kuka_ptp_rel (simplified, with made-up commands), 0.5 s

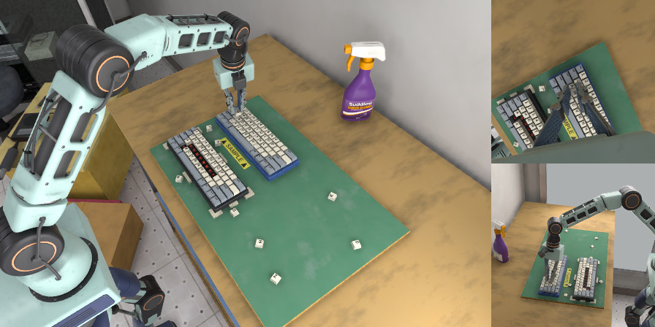R joints -6 41 14 75 1 59 -62, 615 202 1056, 5 19 -98, 98 -21 1, 15. Torso joints 420. Base. Camera 243 -511 1754, 30 56 -77, 83 -55 -8

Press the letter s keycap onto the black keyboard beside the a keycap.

PTP_REL {A1 7.60, A2 -4.76, A3 12.37, A4 11.39, A5 -6.27, A6 4.22, A7 -41.81}
GRIP(15.0)
